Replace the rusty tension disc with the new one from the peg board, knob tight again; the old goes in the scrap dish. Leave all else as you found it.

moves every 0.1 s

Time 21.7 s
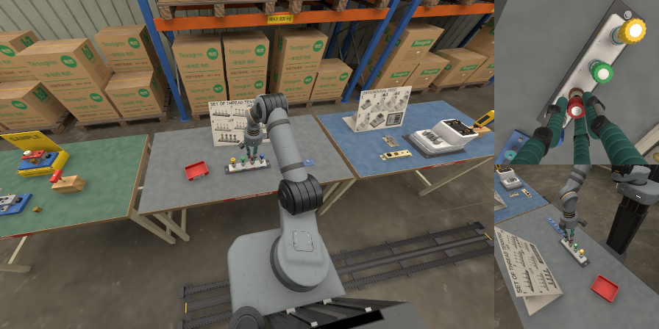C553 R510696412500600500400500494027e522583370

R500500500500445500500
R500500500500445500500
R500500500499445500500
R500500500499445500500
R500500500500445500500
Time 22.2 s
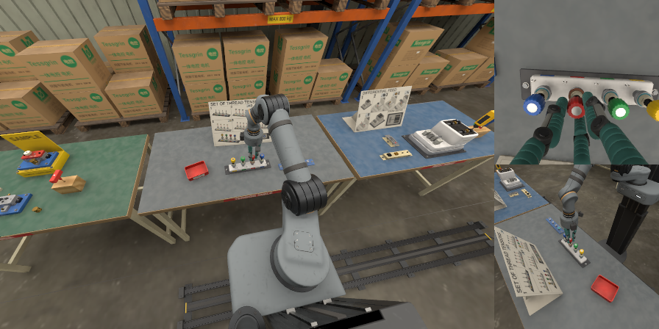C553 R510696412500600500454500411027e524584370

R500500500500445500500
R500500500500445500500
R501500500500445500500e504503499
R501500500500445500500
R501500500500445500500
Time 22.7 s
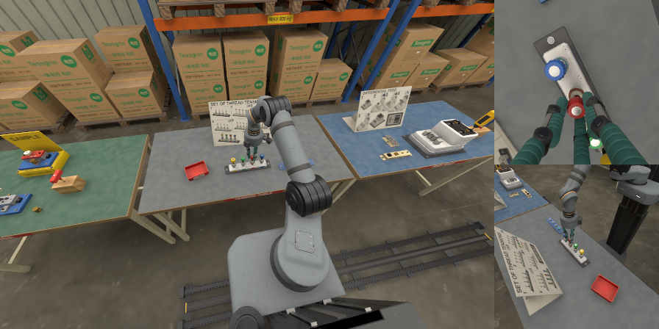C553 R510696412500600500545500410027e525585369

R500500500500445499500
R500500500500445499500
R501500500500449500500
R501500500500468500500
hold
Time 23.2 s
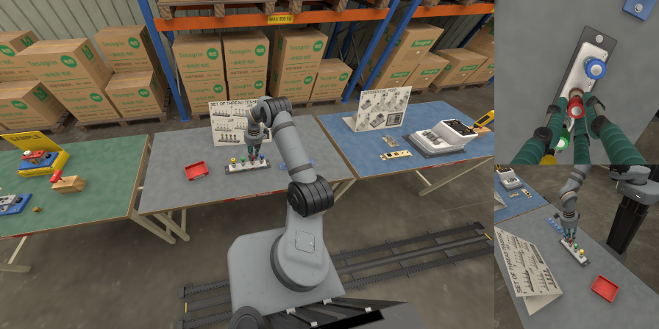C553 R510696412500600500598500480027e526586369

R500500500500498500500
hold
hold
R501500500500500500510
R501500500500504500508
R501500500500524499500
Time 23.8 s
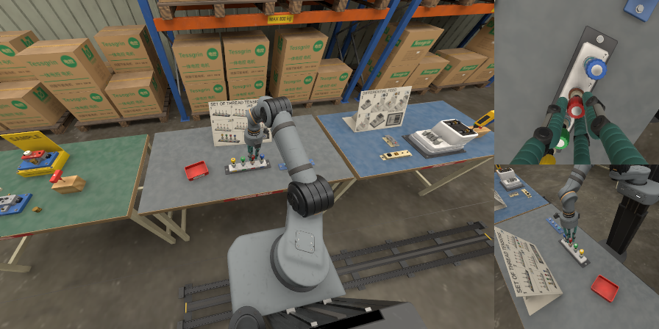C553 R510696412500600500598500480027e526586369

R501500500500544499500
R501500500500553500500
R501500500500555500500
R499500500500556500500e500501499
R499500500500555500500
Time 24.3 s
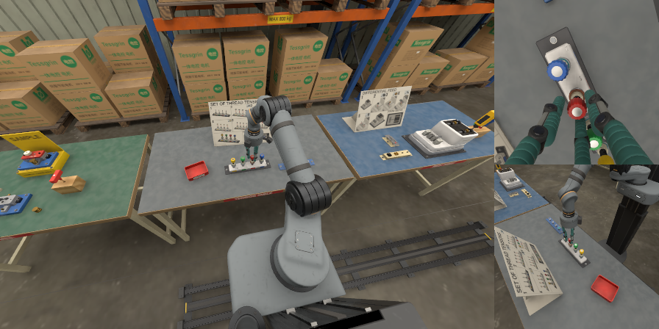C553 R510696412500600500539500408035e525585369

R500500500500555500500
R500500500500555500500
R499500500500555500500
R500500500500555500500
R500500500500555500500
